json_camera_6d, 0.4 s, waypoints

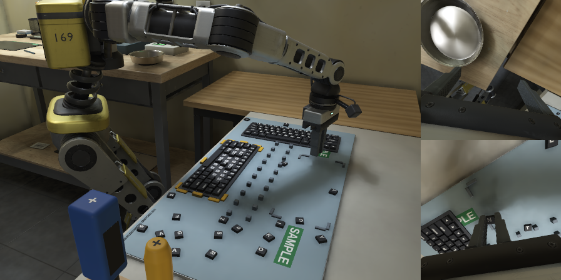R 280 25 907, 1 91 42, -65 32 -69, 16. L -174 -403 1361, 0 90 43, 98 8 -18, 110. Base. Camera 452, 0 -90 -43
{"right": {"position": [0.280, 0.025, 0.907], "rotation": [0.759, 0.272, -0.592, -0.651, 0.325, -0.686], "gripper": 0.016}, "left": {"position": [-0.174, -0.403, 1.361], "rotation": [0.194, -0.419, 0.887, 0.981, 0.082, -0.175], "gripper": 0.110}, "base": [0.000, 0.000, 0.000]}

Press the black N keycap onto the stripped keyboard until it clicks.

{"right": {"position": [0.128, 0.033, 0.891], "rotation": [0.849, 0.225, -0.478, -0.528, 0.364, -0.767], "gripper": 0.015}, "left": {"position": [-0.174, -0.403, 1.361], "rotation": [0.194, -0.419, 0.887, 0.981, 0.082, -0.175], "gripper": 0.110}, "base": [0.000, 0.000, 0.000]}
